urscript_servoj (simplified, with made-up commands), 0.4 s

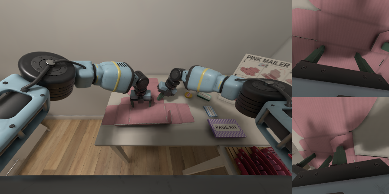R joints 109 20 -103 59 116 -60 28, 621 -89 22, -2 42 -91, 3 -90 -43, 0. L joints 122 3 -126 68 110 -60 58, 569 29 15, 2 0 -100, 1 -100 0, 96. Torso joints 412. Base. Head 0 48. Camera 187 0 517, 67 0 -74, 0 -100 0
right: servoj([1.9030, 0.3555, -1.8046, 1.0355, 2.0199, -1.0396, 0.4860])
right: rq_move(255)
left: servoj([2.1337, 0.0492, -2.1905, 1.1821, 1.9248, -1.0473, 1.0170])
left: rq_move(32)
set_torso([0.412])
set_base([0.000, 0.000, 0.0000])
set_head([-0.0006, 0.8373])

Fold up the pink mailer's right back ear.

right: servoj([1.9857, 0.4014, -1.8075, 1.1033, 2.0124, -1.1033, 0.5268])
right: rq_move(252)
left: servoj([2.2910, 0.2167, -2.1561, 1.4520, 1.9131, -1.0484, 0.7855])
left: rq_move(120)
set_torso([0.410])
